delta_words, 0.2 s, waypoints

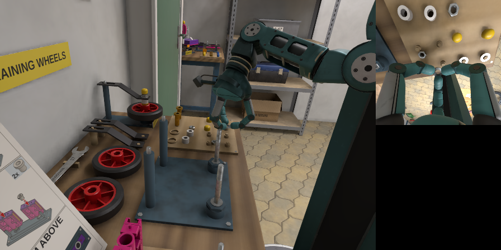R 121 293 601, 0 100 0, 73 0 69, 16, tips 0 -17 136, 13 8 136, -14 8 136. Base. Camera 329, 2 43 90, 100 -4 0

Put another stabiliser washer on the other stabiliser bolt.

R left 11 up 30 near 36 cw 1 close 15t500503499i498499499m504498498 B500500500
